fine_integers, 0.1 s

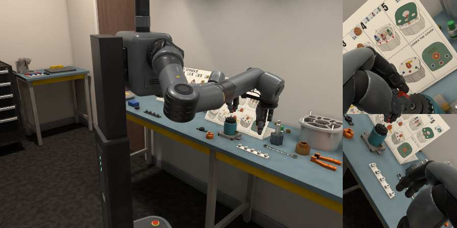R 392 -387 1038, 0 0 -100, 72 70 0, 71, tips 17 3 124, 27 90 125, 6 90 124, -13 40 66. L 543 -29 979, 11 1 -99, -96 -25 -11, 6, tips 18 -35 123, 24 -56 124, 6 -58 124, -14 -43 56. Base. Camera -370 -1119 1443, 42 84 -34, 90 -44 1
39225,-38655,103809,12222,28935,70,7060,1675,308,12357,2750,8991,12493,560,9046,12438,-1312,4035,6633,54338,-2939,97947,-24251,18731,-1302,611,1775,-3464,12297,2433,-5634,12440,560,-5814,12422,-1359,-4318,5625,0,0,0

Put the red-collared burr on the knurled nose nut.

39169,-38587,103855,12220,28927,73,7073,1655,260,12361,2739,8976,12494,560,9030,12436,-1318,4033,6618,54269,-2822,97546,-24271,18775,-1379,0,2170,-6959,10528,2251,-3926,11675,560,-3896,11296,-1351,-4327,5628,4,0,-2
